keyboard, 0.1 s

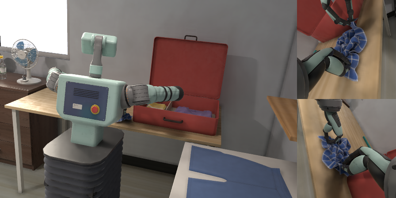R -110 679 1729, 0 100 0, -31 0 95, 0, tips 12 36 102, 15 48 104, 4 48 104. L -229 737 1770, 0 100 0, -81 0 -58, 0, tips 13 -41 99, 18 -47 102, 3 -47 102. Base. Camera 748, 2 31 95, 100 -8 0

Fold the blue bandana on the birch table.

L> d1 z9 thumb 0 -6 -1 index -1 3 -1 middle 0 2 -1
